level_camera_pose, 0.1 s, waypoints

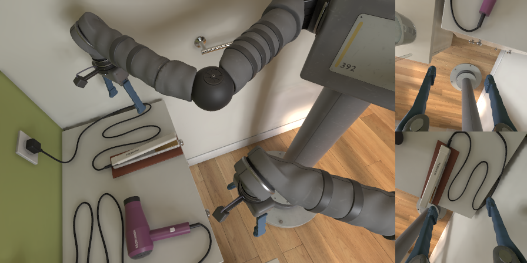R -284 549 502, 0 100 0, -82 0 57, 124. L 90 629 156, 0 100 0, -42 0 91, 124. Camera 1536, -6 83 55, 100 7 0
R429637376500600500418500557124 L523657289500600500458500591124

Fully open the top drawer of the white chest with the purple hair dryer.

L523657289500600500458500591117
